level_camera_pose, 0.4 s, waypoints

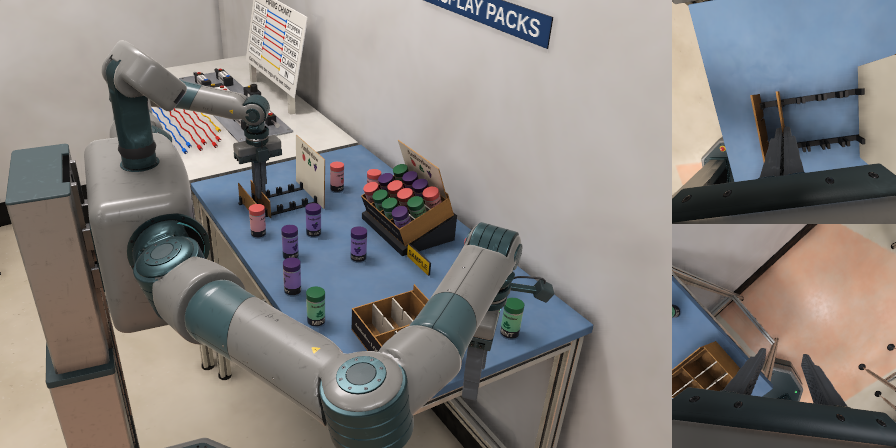R 233 826 843, 0 100 0, -34 0 -94, 66. L -222 973 1741, 0 100 0, 89 0 46, 2. Base. Camera 1025, 0 53 85, 100 0 0
R558707461500600500466500406066 L445743685500600500589500546002 B500500500

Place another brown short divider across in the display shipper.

L445741685500600500589500546000
